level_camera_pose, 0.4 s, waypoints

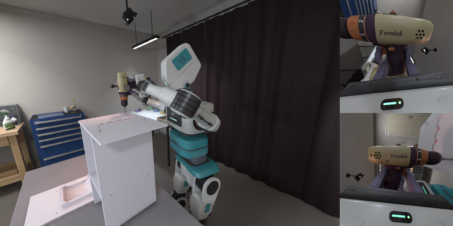R -236 20 898, 54 -3 -84, 8 100 2, 61. L -228 7 952, -45 -9 89, -11 -98 -15, 47. Base. Camera 703, -1 22 98, 100 3 0
R441505475554497416508600502061 L443502488455491589489402485047 B500500500

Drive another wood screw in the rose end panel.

R440508474554499416511599505051 L442504488456491589485403483037
